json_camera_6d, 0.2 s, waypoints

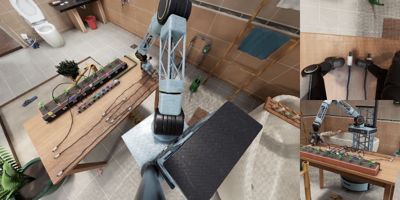R -17 -301 1114, 21 37 90, 75 53 -40, 27, tips 0 -27 158, 30 125 157, 0 24 160, -30 125 157. Base. Camera 829, 0 -49 -87
{"arm": {"position": [-0.017, -0.301, 1.114], "rotation": [0.623, -0.764, 0.168, 0.752, 0.527, -0.397], "gripper": 0.027, "thumb": [0.000, -0.027, 0.158], "index": [0.030, 0.125, 0.157], "middle": [0.000, 0.024, 0.160], "ring": [-0.030, 0.125, 0.157]}, "base": [0.000, 0.000, 0.000]}

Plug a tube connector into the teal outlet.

{"arm": {"position": [-0.016, -0.299, 1.118], "rotation": [0.623, -0.764, 0.168, 0.752, 0.526, -0.397], "gripper": 0.026, "thumb": [0.000, -0.028, 0.158], "index": [0.030, 0.124, 0.157], "middle": [0.000, 0.023, 0.160], "ring": [-0.030, 0.125, 0.157]}, "base": [0.000, 0.000, 0.000]}
